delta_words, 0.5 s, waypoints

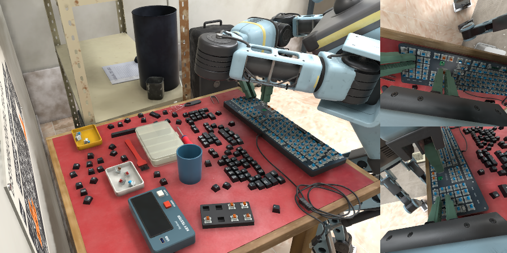R 202 557 1071, 30 67 -68, -89 -5 -45, 10. L 237 530 994, -9 99 -12, 46 -7 -89, 6. Base. Camera 1346, -1 54 84, 100 2 0

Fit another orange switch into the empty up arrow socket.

R down 10 tipaway 1 close 1 L right 1 down 18 away 4 tipaway 0 close 6 B500500500
